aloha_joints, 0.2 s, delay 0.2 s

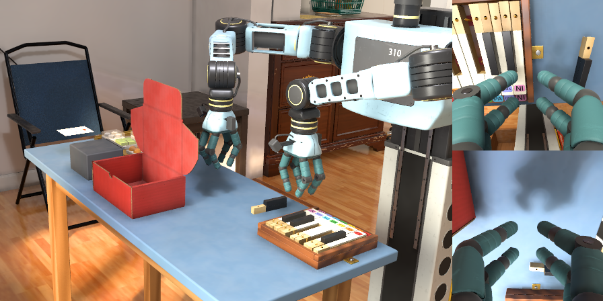R joints 94 59 -104 113 -92 79 53, 438 -230 100, 0 1 -100, -100 -3 0, 21, tips 19 -19 131, 19 19 131, -19 19 131, -19 -19 131. L joints 98 18 -108 107 -87 74 -7, 381 7 94, 0 1 -100, -8 -100 -1, 22, tips 19 19 131, 19 -19 131, -19 -19 131, -19 19 131. Torso joints 684. Base. Camera 1307 938 595, -58 -76 -31, -80 60 3
[1.710, 0.320, -1.879, 1.875, -1.523, 1.288, -0.125, 0.19, 0.019, 0.019, 0.131, 0.019, -0.019, 0.131, -0.019, -0.019, 0.131, -0.019, 0.019, 0.131, 1.647, 1.025, -1.818, 1.972, -1.607, 1.381, 0.917, 0.19, 0.019, -0.019, 0.131, 0.019, 0.019, 0.131, -0.019, 0.019, 0.131, -0.019, -0.019, 0.131, 0.684, 0.000, 0.000, 0.000]

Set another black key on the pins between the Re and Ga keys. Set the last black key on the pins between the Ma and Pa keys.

[1.641, -0.010, -1.861, 1.594, -1.512, 1.280, -0.082, 0.19, 0.019, 0.019, 0.131, 0.019, -0.019, 0.131, -0.019, -0.019, 0.131, -0.019, 0.020, 0.131, 1.682, 1.325, -1.874, 1.814, -1.595, 1.373, 1.273, 0.19, 0.019, -0.019, 0.131, 0.019, 0.019, 0.131, -0.019, 0.019, 0.131, -0.019, -0.019, 0.132, 0.682, 0.000, 0.000, 0.000]
